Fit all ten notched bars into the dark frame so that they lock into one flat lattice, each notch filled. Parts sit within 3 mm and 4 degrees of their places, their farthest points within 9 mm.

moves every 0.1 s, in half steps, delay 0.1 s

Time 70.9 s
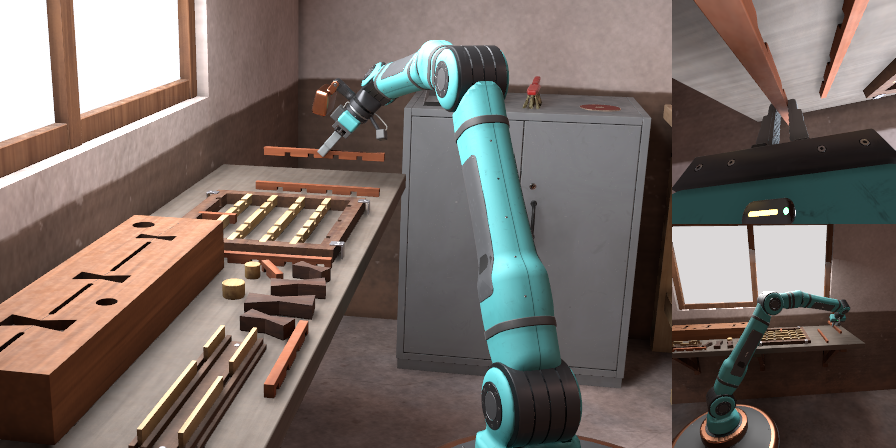C516 R493620815437576513479500402013

R470498375
R470496375
R471496375
R471496376
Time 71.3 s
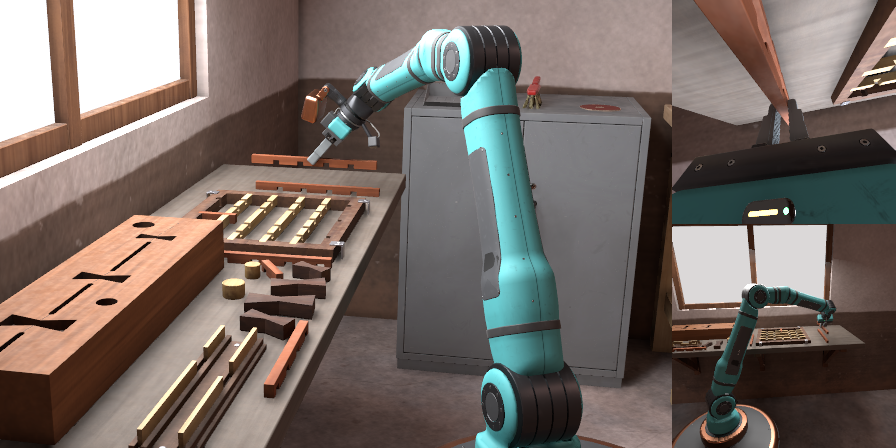C516 R487620795437576513480500402013

R471496376
R471496375
R471496375
R469496375
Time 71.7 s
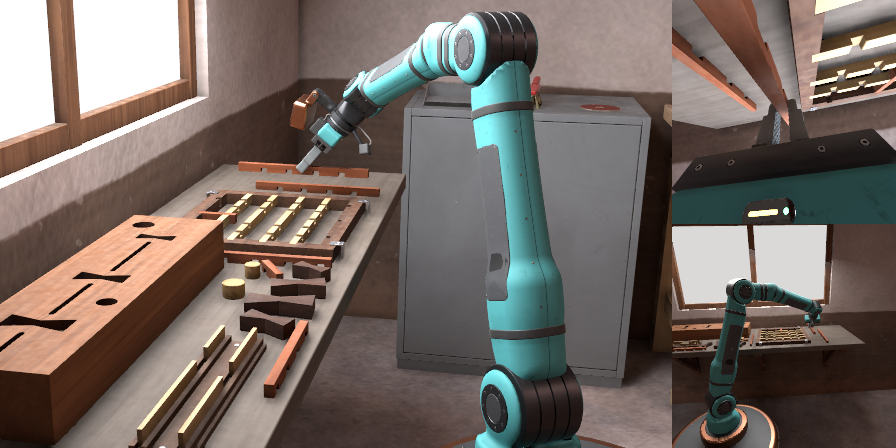C516 R481620769437576513480500402013

R470496377
R471496375
R471496375
R471496375
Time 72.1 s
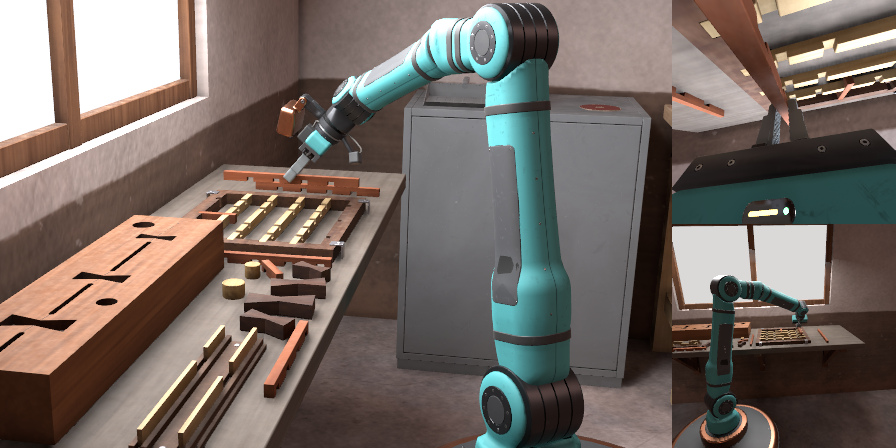C516 R476620749437576513480500402013

R471498376
R471498376
R471496375
R471496375498498501500
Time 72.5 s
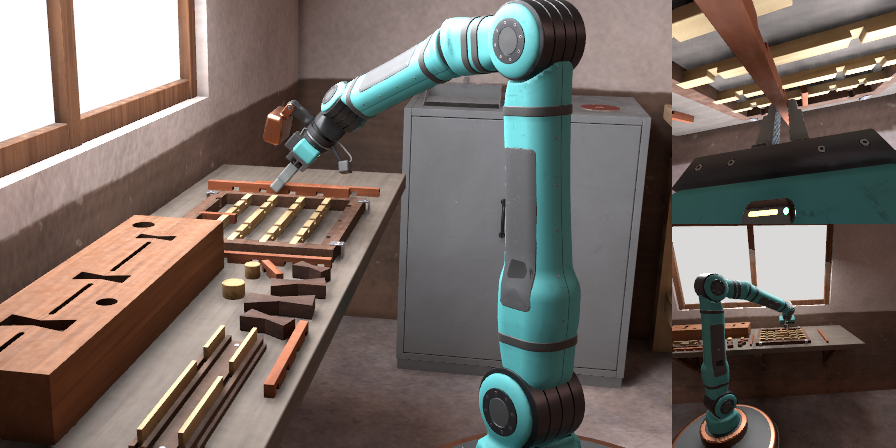C516 R469620723437577513480500402013

R471502377
R471510381
R474522395
R480530412
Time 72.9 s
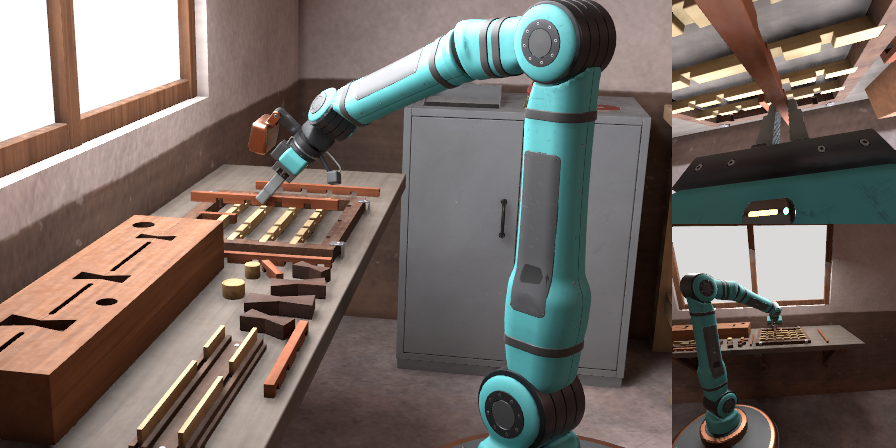C516 R463621700437577513480500402013

R487534439
R493528462
R496520482
R499512492
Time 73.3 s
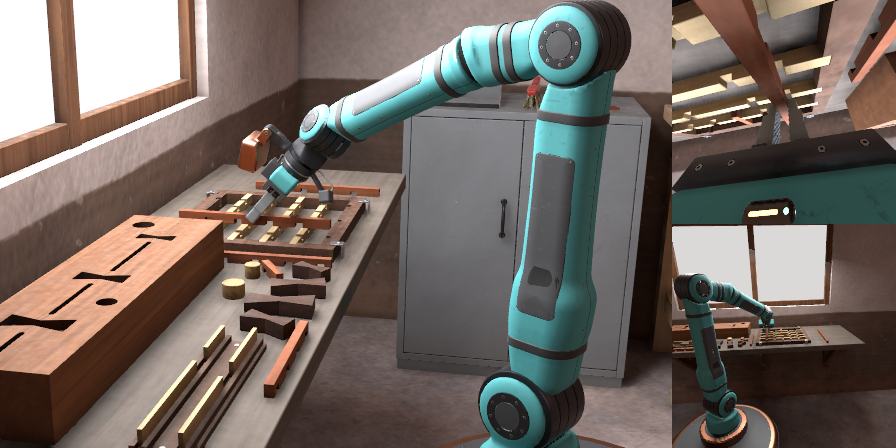C516 R460627688437576512481500402013

hold
hold
hold
hold
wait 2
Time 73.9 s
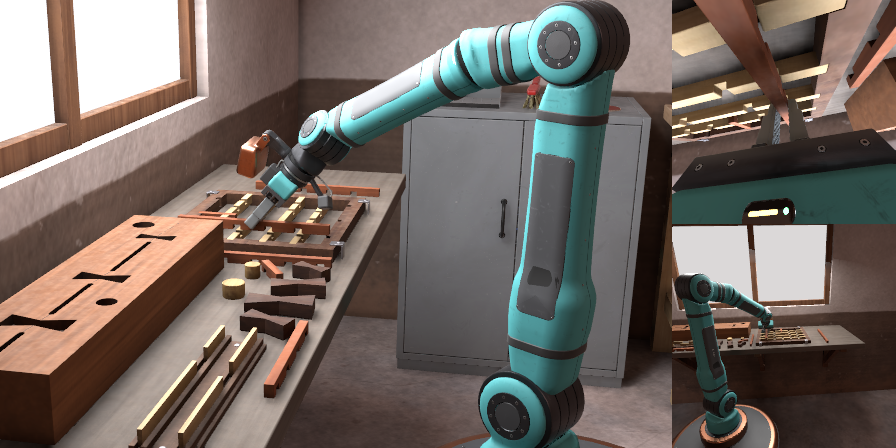C516 R460629687437577512481499402013

R500500500
R500502500501500502500
R500504500501500504500
R502504499
R504506499
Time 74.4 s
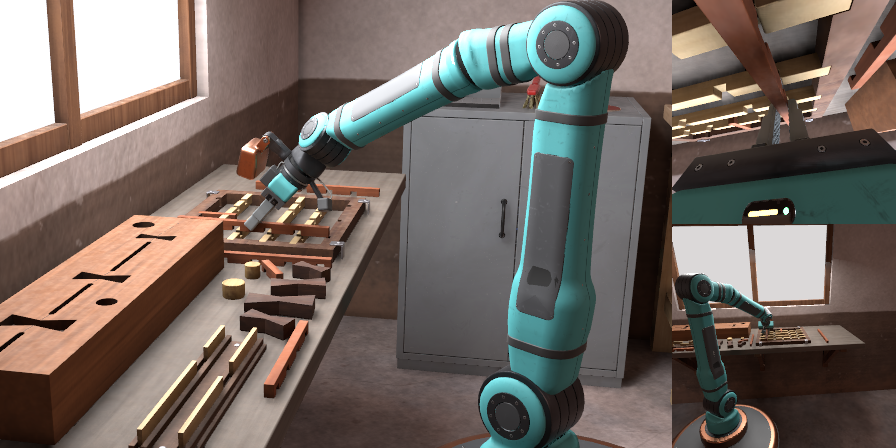C516 R459630687436576512481500402013

R506508498
R503510497500500500500
R501514497
R501518497499500498500
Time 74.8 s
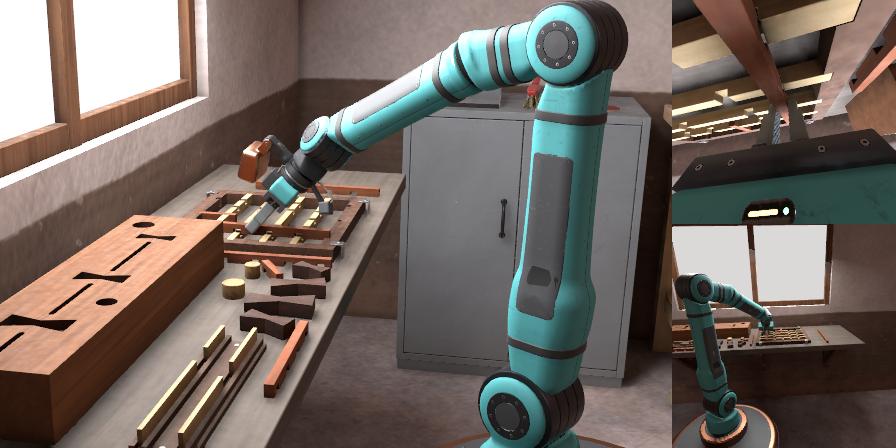C516 R460631687436576512481500402013

R501520497499502498500
R502518499
R499518498
R499512498
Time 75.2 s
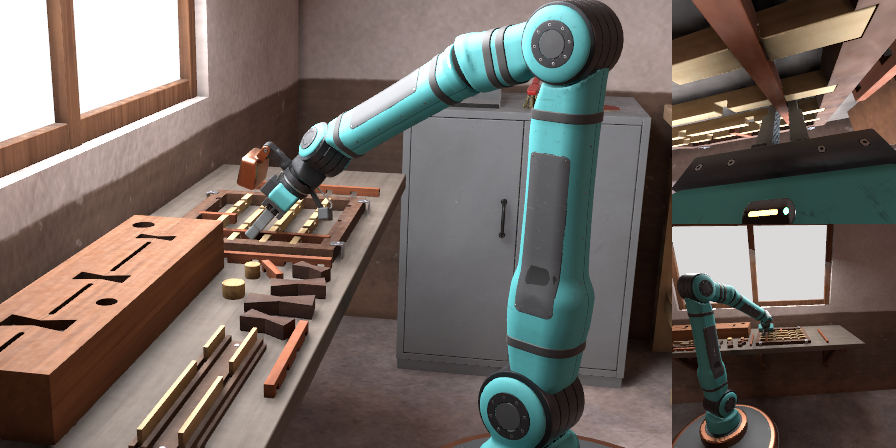C516 R460635687437576512481500402013

hold
hold
R499504498
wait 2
R499504498499500498515
hold
R500500500
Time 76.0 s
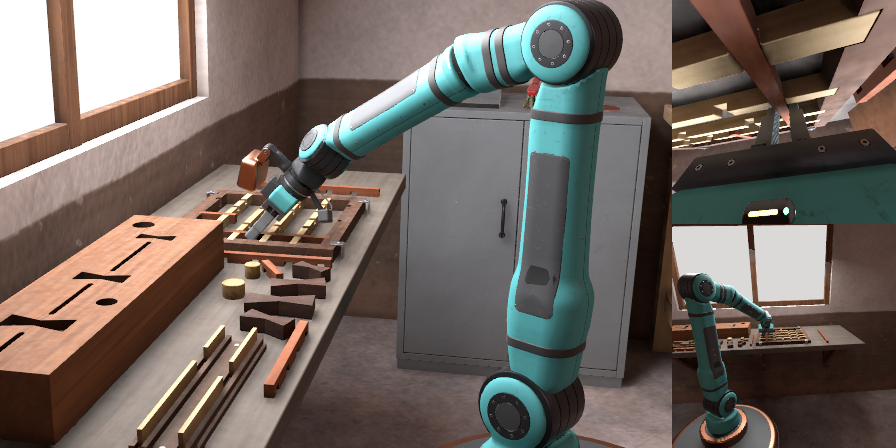C516 R460636687437576512481500402025

hold
R504488499
R503478497
R504462505
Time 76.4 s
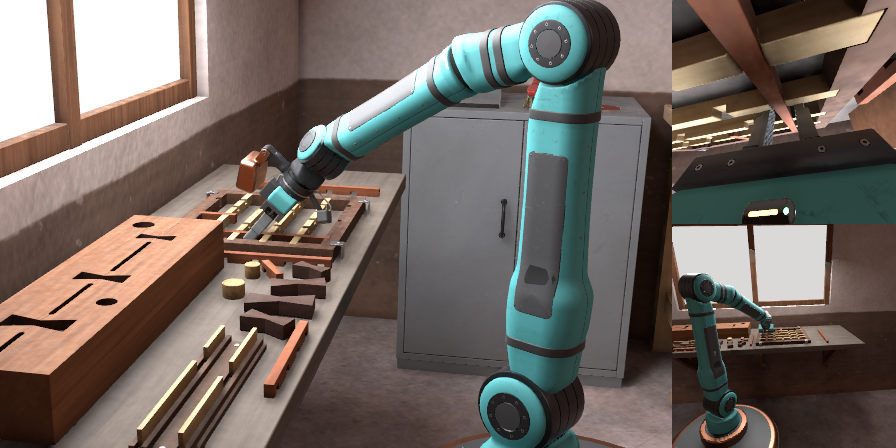C516 R460636687437577512481500402028

R506446519
R513436544
R522434571
R527448592
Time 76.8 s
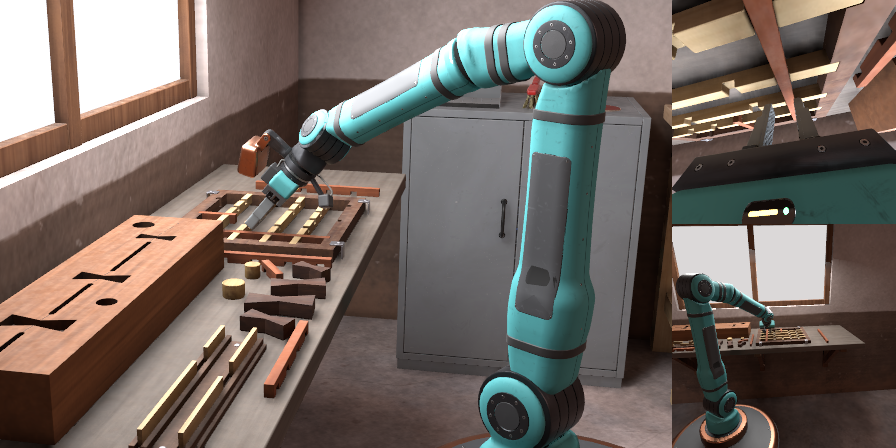C516 R460627691437577512481500402028

R532466605
R533484614
R533492615
R533496616501502502500
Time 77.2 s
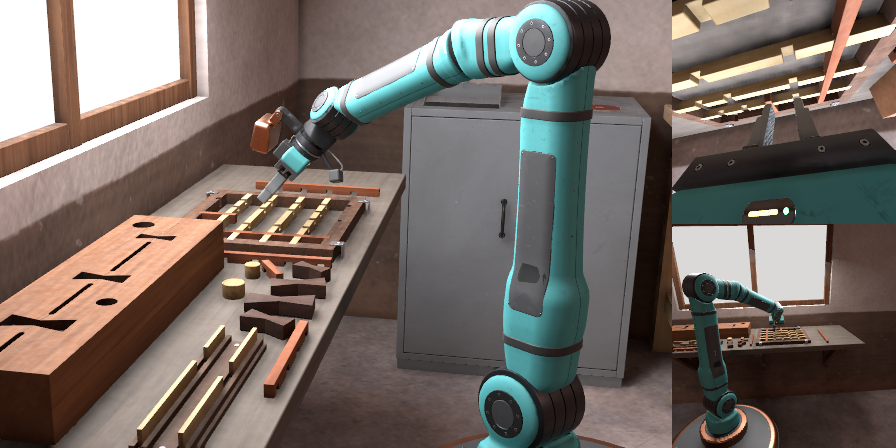C516 R465620707437577512481499402028

R535496615
R535496615502502499500
R533498613
R533498613502502499500
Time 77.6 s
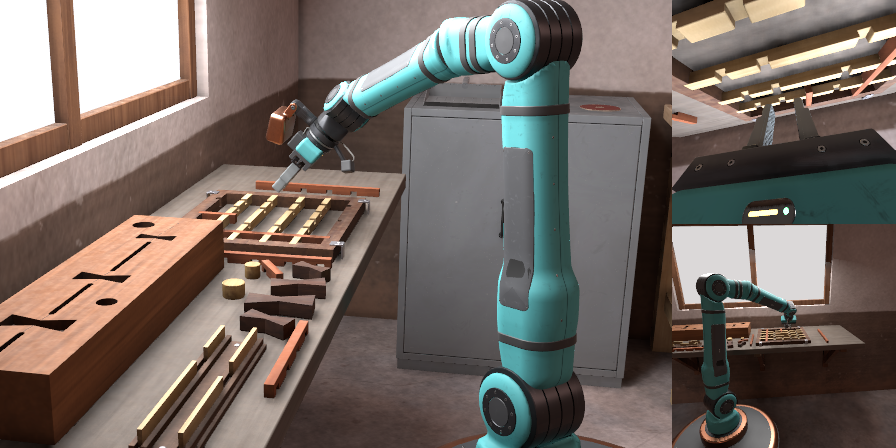C516 R472620731437577512480499402028

R533498613
R534496615
R533496616
R535496615
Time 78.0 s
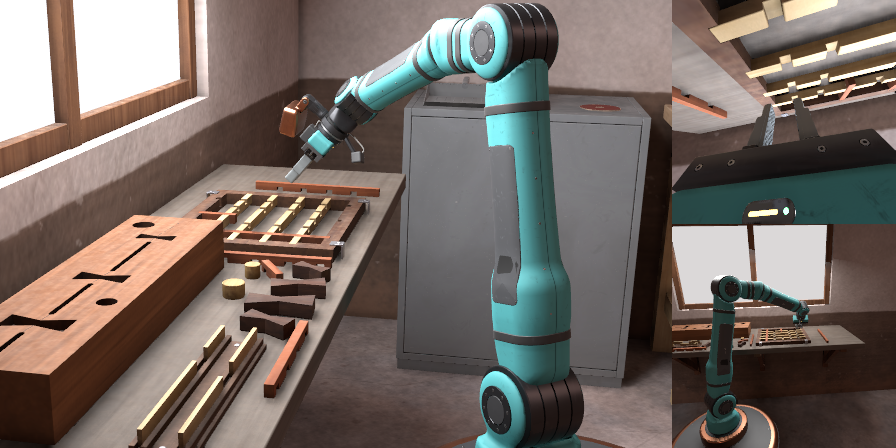C516 R478620753437577513480499402028

R534498613
R533502611
R531510612
R531520604500502500500
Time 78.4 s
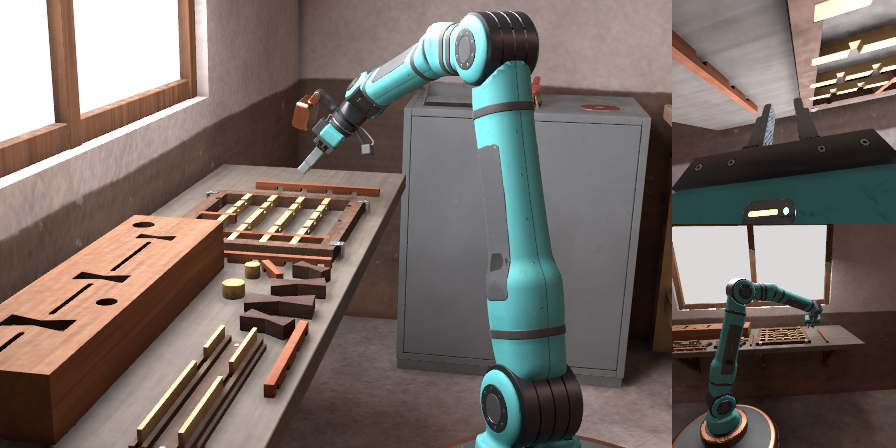C516 R483620772437577513480500402028

R526530591
R522534568
R514534544503502501500
R507526521
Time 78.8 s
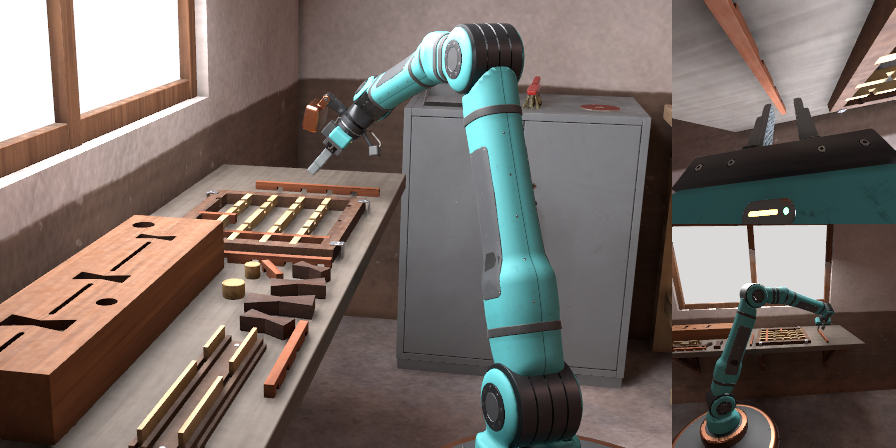C516 R489626792437577513479499402028

R505516507
hold
R502502499
hold
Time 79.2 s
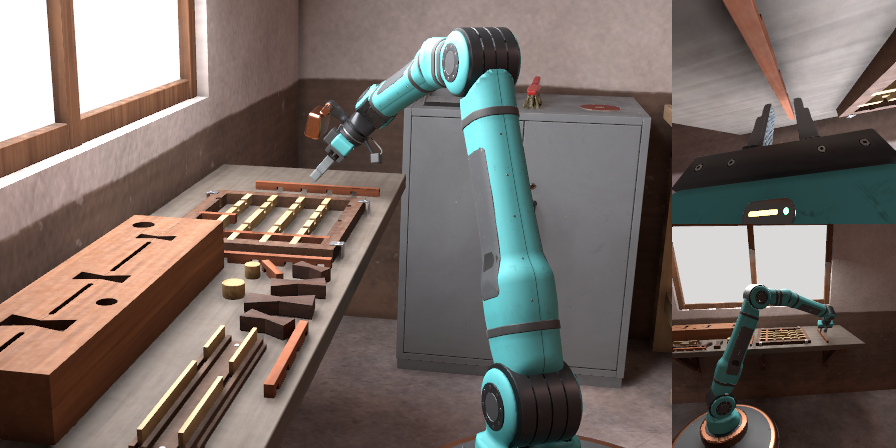C516 R489630795437576514478500402028

hold
hold
R501506497
R501516497500498500500
R501526497
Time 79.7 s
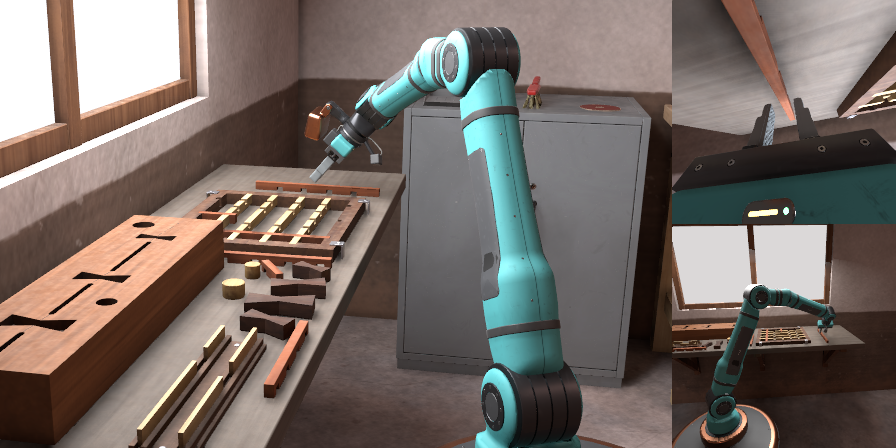C516 R489630795437576514478500402028

R502526499
R502520499
R502512499
hold
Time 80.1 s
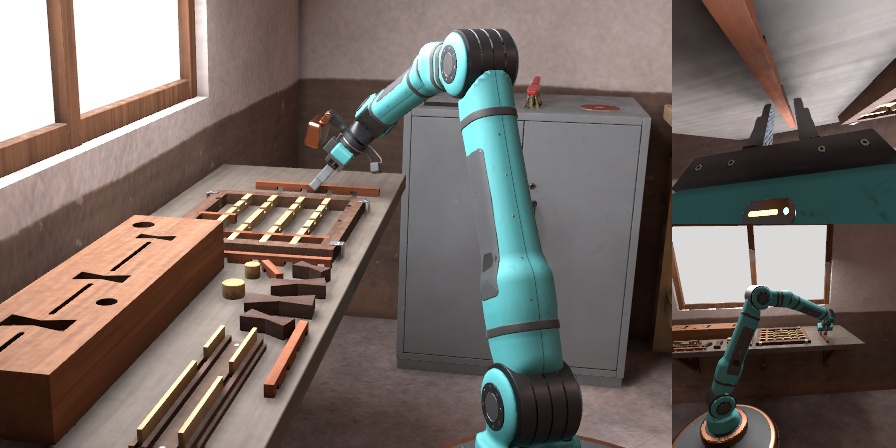C516 R489635795437577513479500402028

hold
hold
R501496497500500500472
hold
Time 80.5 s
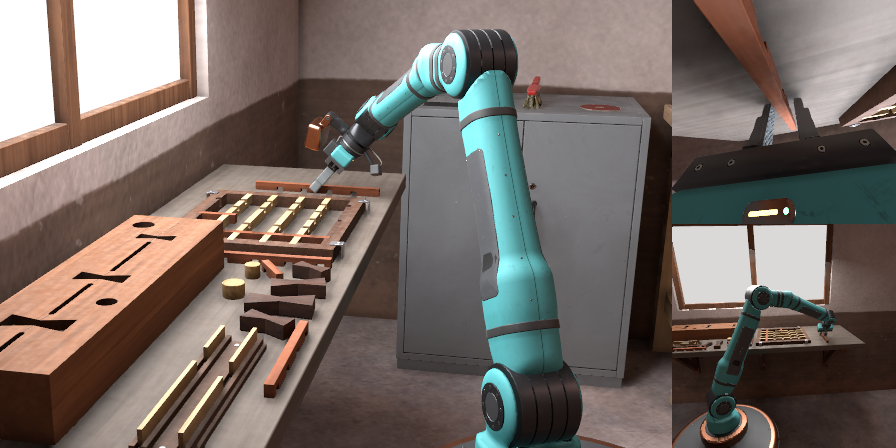C516 R489637795437577513479500402028

hold
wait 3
R502486499
R501472496
R497452486
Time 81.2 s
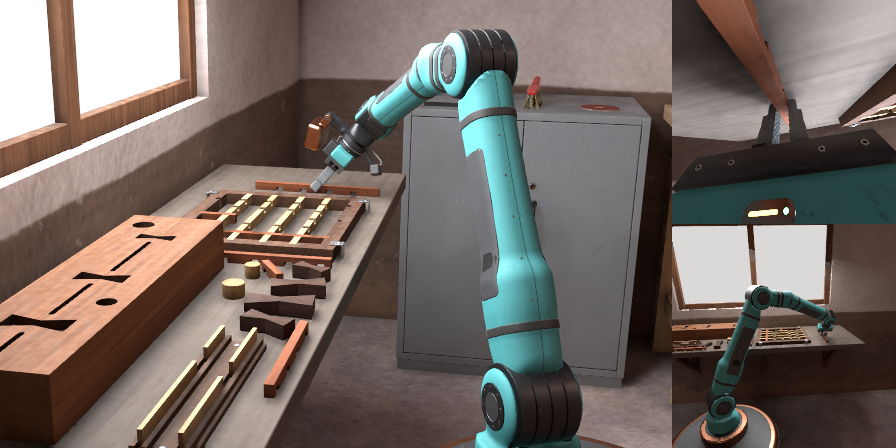C516 R489636795437577513479500402013

R491440469
R483438447
R475448424
R467466408500498500500
